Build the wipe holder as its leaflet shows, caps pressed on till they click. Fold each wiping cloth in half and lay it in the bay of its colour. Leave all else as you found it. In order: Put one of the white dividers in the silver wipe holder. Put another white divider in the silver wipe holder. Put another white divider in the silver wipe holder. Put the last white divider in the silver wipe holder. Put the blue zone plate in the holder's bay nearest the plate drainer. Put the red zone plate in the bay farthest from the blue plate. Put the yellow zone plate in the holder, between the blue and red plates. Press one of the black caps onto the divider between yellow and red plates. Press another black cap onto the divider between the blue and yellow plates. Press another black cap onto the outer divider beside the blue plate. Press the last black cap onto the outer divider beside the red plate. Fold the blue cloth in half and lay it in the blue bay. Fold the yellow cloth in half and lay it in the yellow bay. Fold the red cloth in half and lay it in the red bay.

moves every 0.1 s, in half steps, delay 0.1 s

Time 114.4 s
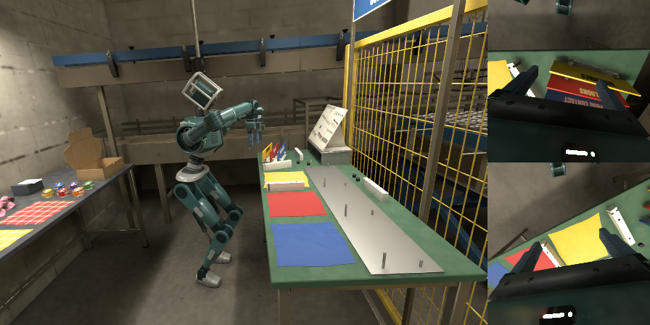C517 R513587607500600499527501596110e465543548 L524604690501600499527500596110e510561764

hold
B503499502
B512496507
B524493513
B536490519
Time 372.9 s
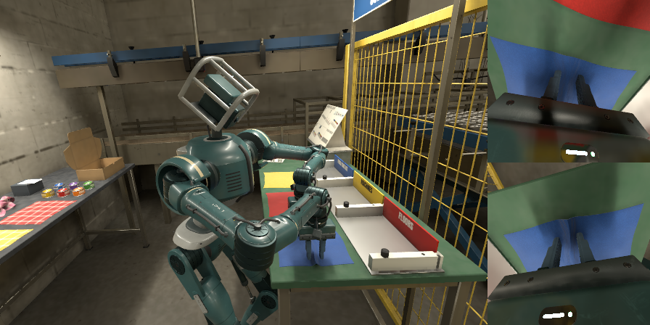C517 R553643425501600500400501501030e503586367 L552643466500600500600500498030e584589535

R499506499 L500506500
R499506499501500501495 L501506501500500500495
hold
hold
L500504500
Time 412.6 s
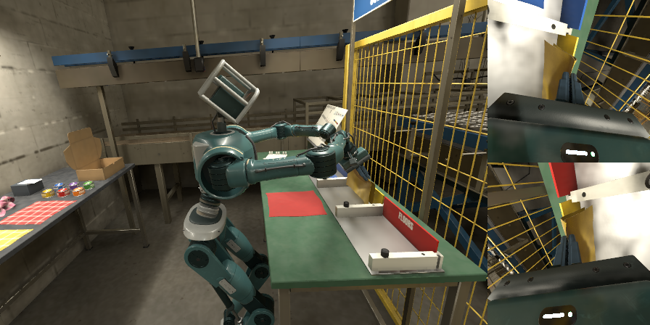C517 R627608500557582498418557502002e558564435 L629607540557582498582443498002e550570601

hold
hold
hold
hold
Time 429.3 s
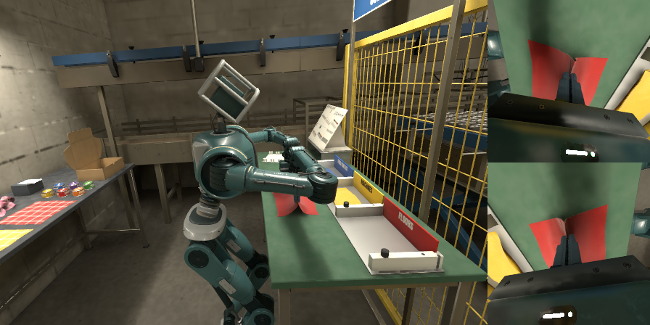C517 R553629502500600500400500504002e556581426 L555629544500600500600500496002e536578617

R500454500 L501454499
R500452500 L501452499
R501454501 L500452500
R501454501 L500454500
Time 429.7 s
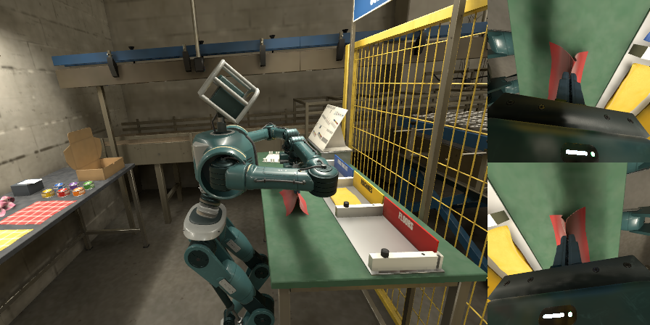C517 R553619502500600500400500504002e557576427 L555618544500600500600500496002e537574617

R500452500e500454500 L501454499e501490496
R500456500e497444497 L501456499e504476496
R500460500e496458499 L500460500500498500500e501468499
R500464500 L500462500
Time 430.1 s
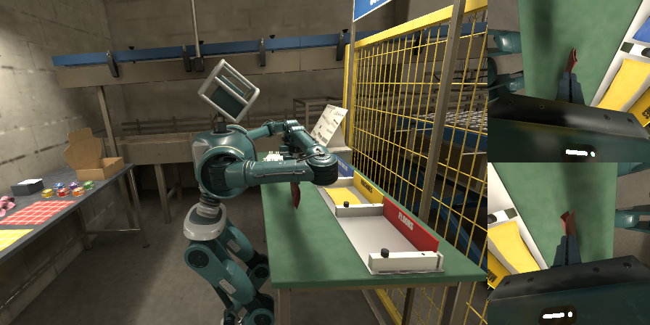C517 R553609503500600500400500504002e557566427 L555608544500600500600500496002e538569616

R500466500 L501466499
R500474500e497478500 L501474499
R500480500e496474499 L500480500
R500490500
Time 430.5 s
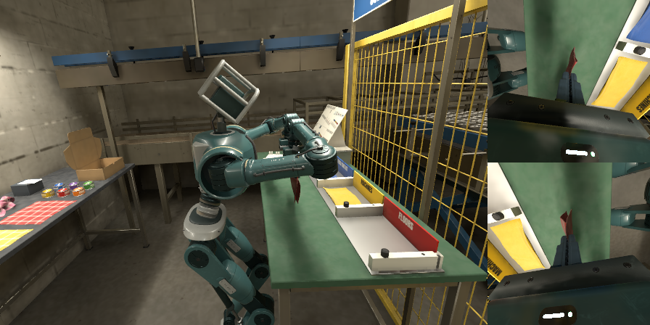C517 R553602503500600500400500504002e556561428 L555601544500600500600500497002e538565615

L500498500
hold
R500500500
hold
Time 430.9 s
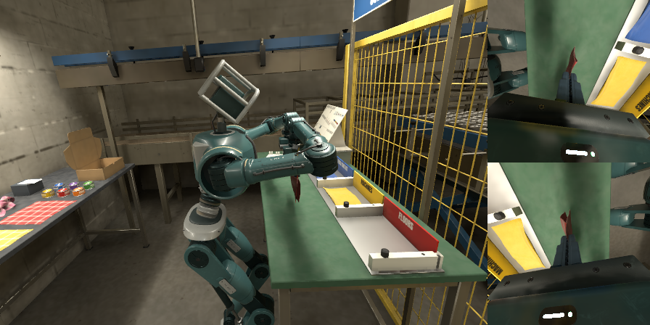C517 R553601503500600500400500504002e556559427 L555600544500600500600500497002e538565615

L500500500
hold
R503500492 L501500490
R506500475500498497500 L506500475500500497500
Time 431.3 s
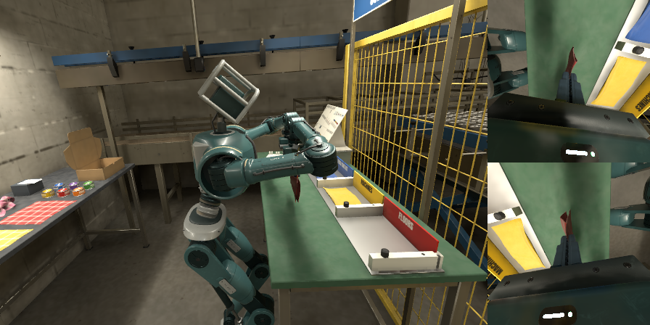C517 R553601502500600500400500504002e556559427 L555600544500600500600500497002e538565615

R510500453 L511500455
R513500436500500497500 L514498438500500494500
R516500428499500496500 L516498428
R517500426500500494500 L516500425500500494500
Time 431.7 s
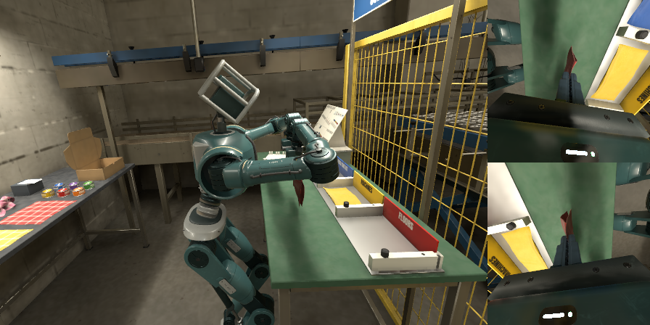C517 R556601491502600500400502503002e553561418 L557600532503600500600497497002e545563607

R516500428500500494500 L517500426499500493500
R516498428499500496500 L517498426e533486434
R516498428499500496500 L517498426499500496500e528482432
R517500426499500496500 L517500426500500494500
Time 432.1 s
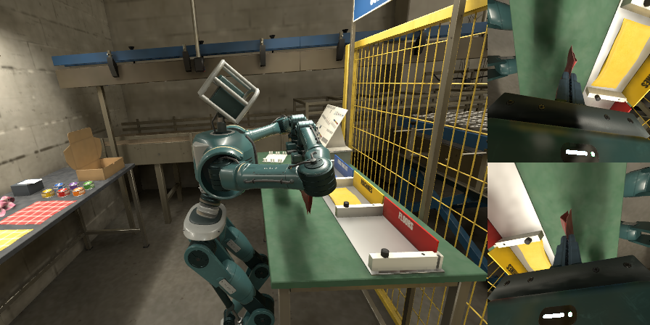C517 R559600475506600500400506503002e546563403 L561600516506600500600494497002e554561592

R516500428500500494500 L517500426499500493500
R516500428500500494500 L516500428499500493500
R516498428499500496500e448504448 L516498428500500494500
R517500429499500496500e448502453 L517498426500500494500
